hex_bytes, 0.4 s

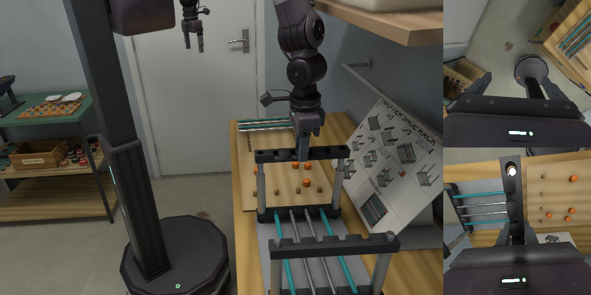R 165 408 662, -1 100 1, 0 -1 100, 28. L -148 300 1465, 0 100 0, 56 0 -83, 110. Base. Camera 634, -4 49 87, 100 8 0

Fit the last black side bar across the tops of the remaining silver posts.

7FD80288980E7EC800CE6800800800800800800000800800800
